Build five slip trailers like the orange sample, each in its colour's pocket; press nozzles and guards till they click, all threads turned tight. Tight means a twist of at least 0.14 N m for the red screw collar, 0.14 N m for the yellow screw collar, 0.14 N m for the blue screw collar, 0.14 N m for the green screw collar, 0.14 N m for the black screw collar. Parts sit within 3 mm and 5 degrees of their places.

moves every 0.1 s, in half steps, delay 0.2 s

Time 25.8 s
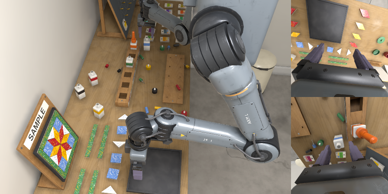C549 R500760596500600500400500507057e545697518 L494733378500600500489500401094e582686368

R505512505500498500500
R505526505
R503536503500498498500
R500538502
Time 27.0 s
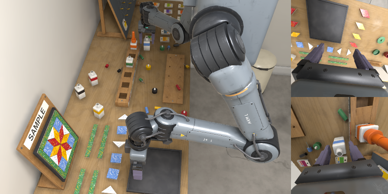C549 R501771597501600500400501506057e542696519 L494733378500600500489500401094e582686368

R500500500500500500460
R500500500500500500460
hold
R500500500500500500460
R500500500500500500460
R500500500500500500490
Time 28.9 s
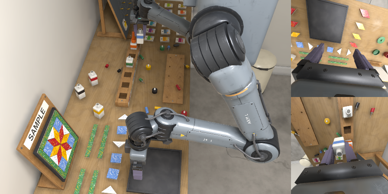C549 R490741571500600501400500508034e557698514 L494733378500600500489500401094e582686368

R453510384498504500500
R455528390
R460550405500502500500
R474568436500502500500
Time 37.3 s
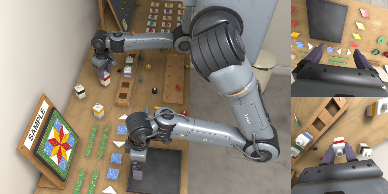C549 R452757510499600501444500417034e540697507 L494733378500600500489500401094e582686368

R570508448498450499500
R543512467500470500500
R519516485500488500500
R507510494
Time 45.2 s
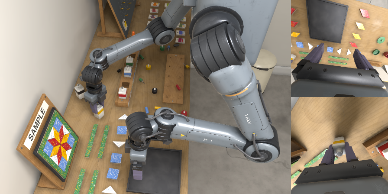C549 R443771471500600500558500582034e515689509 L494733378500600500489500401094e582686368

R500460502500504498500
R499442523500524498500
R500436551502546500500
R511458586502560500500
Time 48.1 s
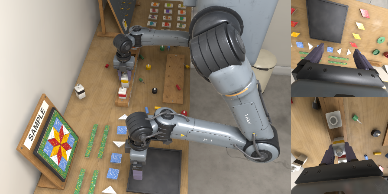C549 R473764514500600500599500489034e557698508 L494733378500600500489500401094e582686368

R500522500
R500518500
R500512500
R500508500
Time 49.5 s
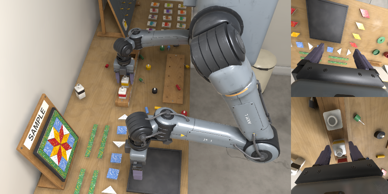C549 R473769514500600500599500489057e557698513 L494733378500600500489500401094e582686368

R491460498
R466442494500508500500
R435436487500518500500
R404450478500530500500
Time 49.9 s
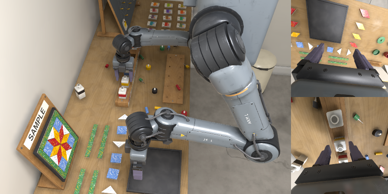C549 R472763514500600500599500488057e557698509 L494733378500600500489500401094e582686368

R389474476501542498500
R383488477501550498500
R383496475500554500500
R385502475500554502500
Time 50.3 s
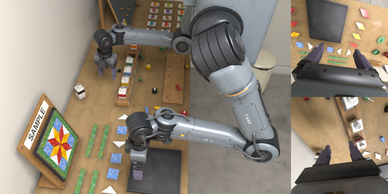C549 R450754509501600500592499462057e539697504 L494733378500600500489500401094e582686368

R387506476500550502500
R403512481500540502500
R426518483500530502500
R461526491
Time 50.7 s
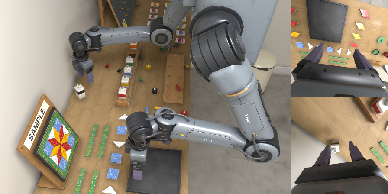C549 R425755503501600500571499429057e515689508 L494733378500600500489500401094e582686368

R487526497499504502500
R500516500
hold
hold
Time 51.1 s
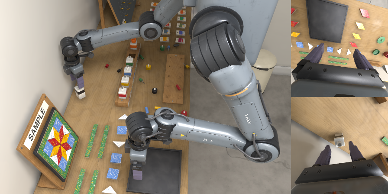C549 R417760502500600500563500422057e504682509 L494733378500600500489500401094e582686368

R502522500
R502542501
R500544502
R499538502
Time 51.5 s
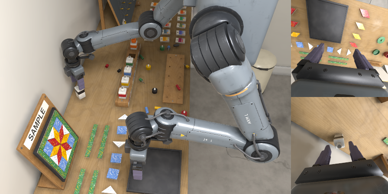C549 R418763502500600500563500423057e503682509 L494733378500600500489500401094e582686368

R500528500
R500516498
R500508500
R500502500
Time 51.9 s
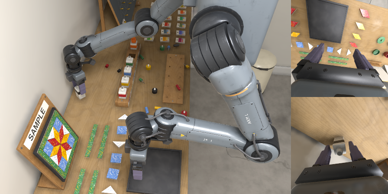C549 R417771502500600500563500423057e499679509 L494733378500600500489500401094e582686368

R500500500502500500500
hold
hold
R500500500500500500460
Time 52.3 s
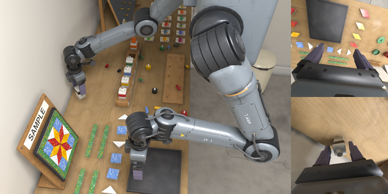C549 R417771502500600500563500423057e499678508 L494733378500600500489500401094e582686368

R500500500500500500460
R500500500500500500460
hold
R500500500500500500460
R500500500500500500461
hold
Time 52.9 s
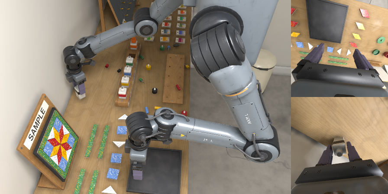C549 R417771502500600501563500423039e499678508 L494733378500600500489500401094e582686368

hold
R500496500
R500480500
R503460503
R516436515498500499500
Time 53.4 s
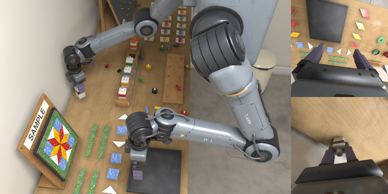C549 R417770502500600501563500423034e499678508 L494733378500600500489500401094e582686368

R530416532
R551424556500500500500
R568442576
R579464588
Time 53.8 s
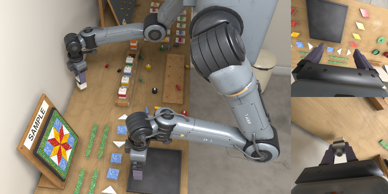C549 R422755507500600499563500423034e508685510 L494733378500600500489500401094e582686368

R582480591
R584492593501496498500
R586498592501490498500
R584500593500480500500
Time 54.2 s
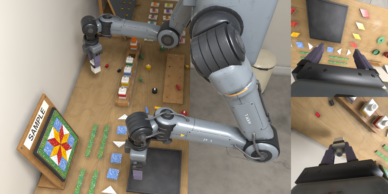C549 R439747526500600500564500423034e524693510 L494733378500600500489500401094e582686369

R584502593500470500500
R584502593500460498500
R582504591500452498500
R580512590502446500500
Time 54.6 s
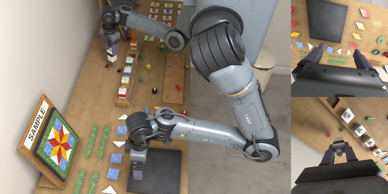C549 R458748547500600500577500436034e535696508 L494733378500600500489500401094e582686369

R579522586502440500500
R562538567500446500500
R540550544500458500500
R520546522500476500500
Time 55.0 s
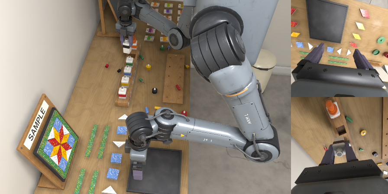C549 R476751567500600500596500474034e537697510 L494733378500600500489500401094e582686369

R506532507
R498518499
hold
hold
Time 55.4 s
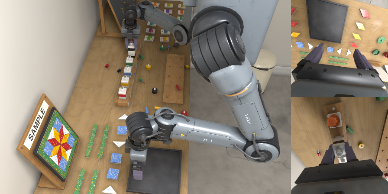C549 R480760571500600500599500489034e543697519 L494733378500600500489500401094e582686368

hold
R502502500
R502506501502500500500
R502510501
R502512500
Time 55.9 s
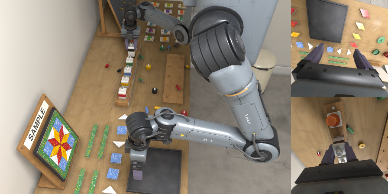C549 R480761571500600500599500488034e544697519 L494733378500600500489500401094e582686368

R500512500
R500510500
hold
hold
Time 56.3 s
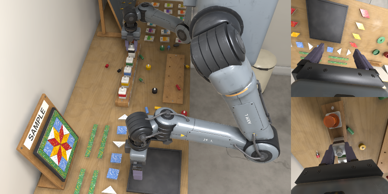C549 R480764571500600501599500489034e546696522 L494733378500600500489500401094e582686368

R500500500
hold
R500502500
R500510500
R500518500
R500520500
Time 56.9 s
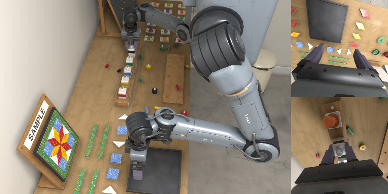C549 R480764571500600501599500488034e547696522 L494733378500600500489500401094e582686368

R500518500
R500514500
R500508500
hold
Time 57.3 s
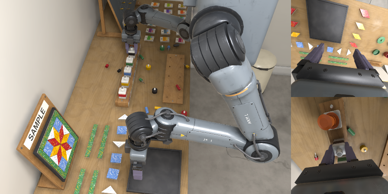C549 R480768571500600501599500488034e549696525 L494733378500600500489500401094e582686368

hold
R500500500500500500510
hold
hold
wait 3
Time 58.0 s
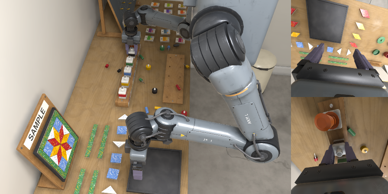C549 R480769571500600501599500488034e549696526 L494733378500600500489500401094e582686368

R498496500
R498480500
R502460501500506500500
R519446512500534500500
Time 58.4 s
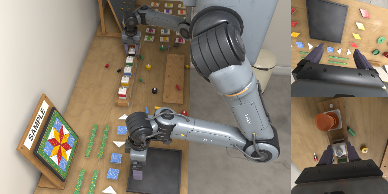C549 R480769571500600501599500488044e549696526 L494733378500600500489500401094e582686368

R543444524500566500500
R578466541500588500500
R602490555500598500500
R612502561500596498500
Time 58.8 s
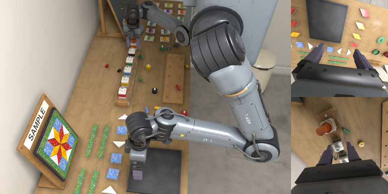C549 R485758574500600501593500463044e545697516 L494733378500600500489500401094e582686368

R610504562500590498500
R605518559500580500500
R596536555500568500500
R567554539502542500500
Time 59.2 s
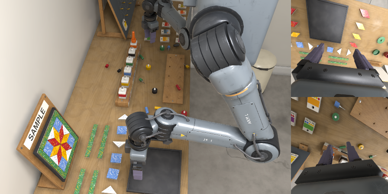C549 R508757587500600500544500410044e549698511 L494733378500600500489500401094e582686368

R536564522502518500500
R514554507
R502534501
R498516500
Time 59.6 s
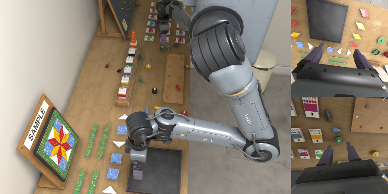C549 R523768595500600500511500401044e556698515 L494733378500600500489500401094e582686369

hold
R500500500500500500500
hold
R500502498
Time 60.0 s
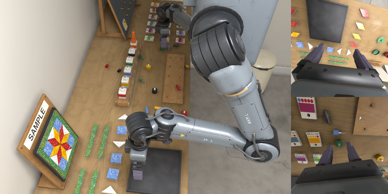C549 R524773596500600500511500401044e558697517 L494733378500600500489500401094e582686368

R498516500
R499532502
R500534502
R500530500
R500522500
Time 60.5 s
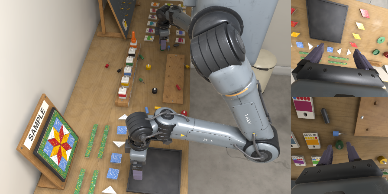C549 R524778596500600500511500401044e559697519 L494733378500600500489500401094e582686368

R500512500
R500504500
R500502500
hold
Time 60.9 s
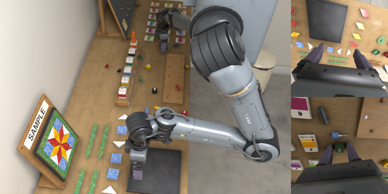C549 R524782596500600500511500401044e560697521 L494733378500600500489500401094e582686368

hold
R500500500500500500460
R500500500500500500460
R500500500500500500460
hold
R500500500500500500462
hold
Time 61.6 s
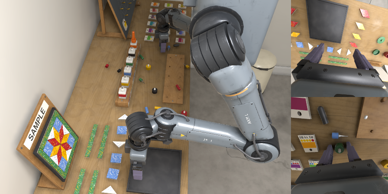C549 R524782596500600500511500401037e560697521 L494733378500600500489500401094e582686368

R500496500
R500480500
R498458499
R490428492
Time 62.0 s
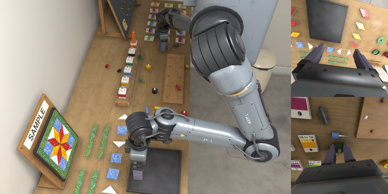C549 R524782596500600500511500401026e560697521 L494733378500600500489500401094e582686368

R479406480500494500500
R459408460500474500500
R441426442498452499500
R425452430498430499500
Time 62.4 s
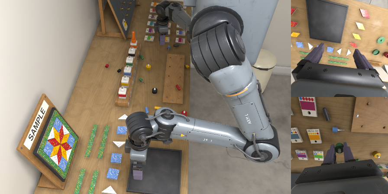C549 R521767594500600500513501401026e555698514 L494733378500600500489500401094e582686368

R415476422500412500500
R412492417500404500500
R412498417498400500500
R412500418498400500500
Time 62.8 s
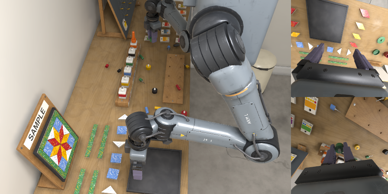C549 R506755579500600501559500420026e548698505 L494733378500600500489500401094e582686368

R415502420500404500500
R427506429500420500500
R441510444498440500500
R460512464498464500500
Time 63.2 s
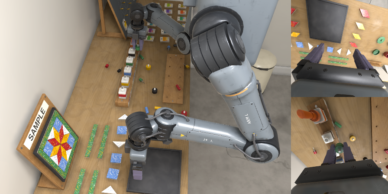C549 R487755561501600501599500483026e546698504 L494733378500600500489500401094e582686368

R482514484498486500500
R497510495
R500504498
hold
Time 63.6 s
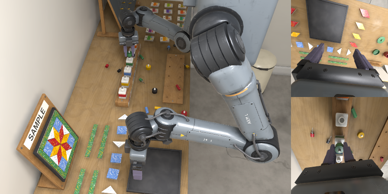C549 R477757552501600500599499514026e545698508 L494733378500600500489500401094e582686368

hold
R500502502
R500506502
R502508501
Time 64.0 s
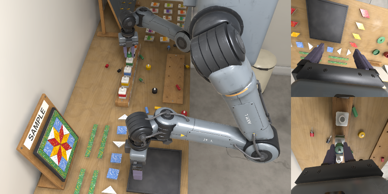C549 R477758552500600500599500514026e545698508 L494733378500600500489500401094e582686368

R502510501
R500510500
R498506500
R500504500
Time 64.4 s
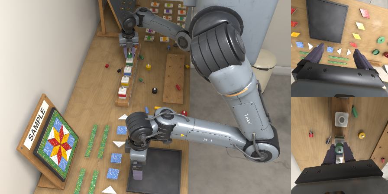C549 R478760552500600500599500513026e546698510 L494733378500600500489500401094e582686368

hold
hold
hold
R500502500
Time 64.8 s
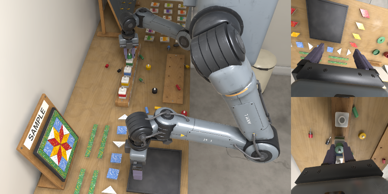C549 R478761552500600500599500513026e547698511 L494733378500600500489500401094e582686368

R500506500
R500506500
R500504500500508500500
R500502500500548500500
R500504500502592500500
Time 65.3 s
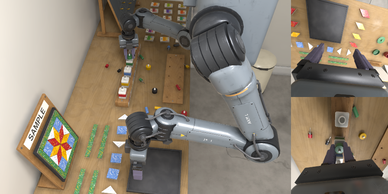C549 R478762552500600500599500513026e548698512 L494733378500600500489500401094e582686368

R500504500502612500500
R500504500500616502500
R500504500500616502500
R500504500500616500500
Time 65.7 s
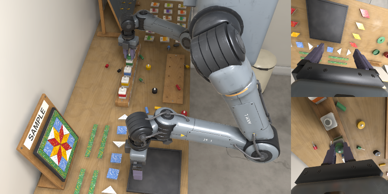C549 R478762552501600500590499457026e550698509 L494733378500600500489500401094e582686368

R500502500500616500500
R500504500500616500500
R500504500500616500500
R500504500500616500500
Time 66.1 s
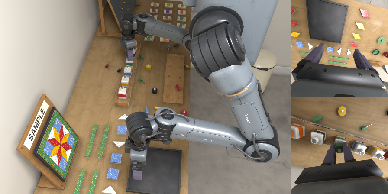C549 R478762552500600500524500403026e553698506 L494733378500600500489500401094e582686368

R500504500500616500500
R500504500500616500500
R500504500500614500500
R498504500500616500500
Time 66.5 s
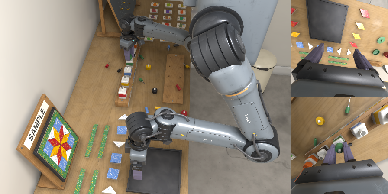C549 R478762552500600499440500420026e554698505 L494733378500600500489500401094e582686368

R498504500500616500500
R500504500500614500500
R500504500500616500500
R500504500500616500500
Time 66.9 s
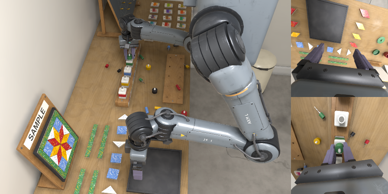C549 R478762552500600499400500496026e553698505 L494733378500600500489500401094e582686368

R500504500500616500500
R500504500500616500500
R500504500500614500500
R500504500500616500500
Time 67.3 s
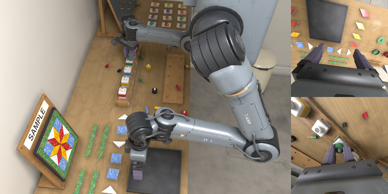C549 R478762552500600500433500575026e549698506 L494733378500600500489500401094e582686368

R500502500500616500500e474498496
R500502500500612500500e491500498
R500502500500600500500e497500495
R500502500500582500500e497498497
